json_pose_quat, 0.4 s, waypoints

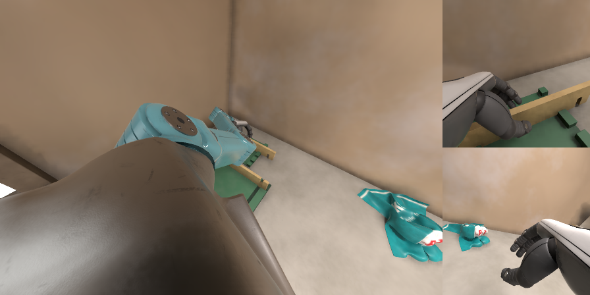R 491 -270 155, 39 40 -83, 92 -9 39, 34, tips 15 22 124, 21 71 125, 4 71 125. L 428 569 37, 27 -50 -82, -88 -47 0, 34, tips 15 -22 124, 21 -71 125, 4 -71 125. Base. Head 69 48. Camera 82 74 607, 24 63 -74, 93 -36 0
{"right": {"position": [0.491, -0.270, 0.155], "rotation": [0.006, -0.678, -0.674, -0.292], "gripper": 0.034, "thumb": [0.015, 0.022, 0.124], "index": [0.021, 0.071, 0.125], "middle": [0.004, 0.071, 0.125]}, "left": {"position": [0.428, 0.569, 0.037], "rotation": [0.152, 0.819, -0.490, 0.257], "gripper": 0.034, "thumb": [0.015, -0.022, 0.124], "index": [0.021, -0.071, 0.125], "middle": [0.004, -0.071, 0.125]}, "base": [0.000, 0.000, 0.000], "head": [1.202, 0.831]}

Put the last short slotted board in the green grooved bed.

{"left": {"position": [0.428, 0.569, 0.026], "rotation": [0.151, 0.820, -0.489, 0.256], "thumb": [0.015, -0.022, 0.125]}}
